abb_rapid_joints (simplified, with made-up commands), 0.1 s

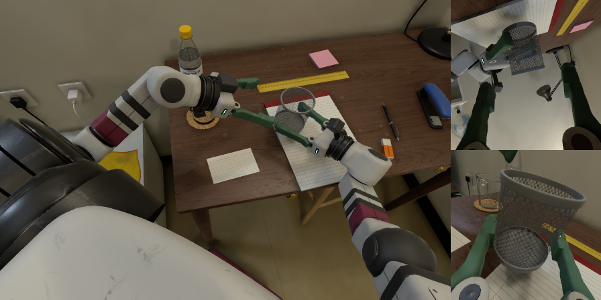R joints 43 -8 17 -82 62 -123, 525 119 87, 19 98 -12, 98 -19 -1, 78. L joints 2 39 111 -108 51 147, 454 185 173, 67 -59 -45, 66 75 0, 100. Torso joints 733. Camera 105 38 604, 41 28 -87, 57 -82 0
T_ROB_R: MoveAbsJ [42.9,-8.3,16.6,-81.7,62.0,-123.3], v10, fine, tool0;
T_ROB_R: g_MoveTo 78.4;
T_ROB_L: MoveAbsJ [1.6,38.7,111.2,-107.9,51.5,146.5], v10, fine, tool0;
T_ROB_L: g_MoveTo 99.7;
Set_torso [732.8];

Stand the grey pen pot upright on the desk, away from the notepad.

T_ROB_R: MoveAbsJ [43.0,-8.2,16.4,-81.5,62.1,-123.4], v10, fine, tool0;
T_ROB_R: g_MoveTo 60.0;
T_ROB_L: MoveAbsJ [5.0,31.7,106.9,-112.5,54.2,143.8], v300, fine, tool0;
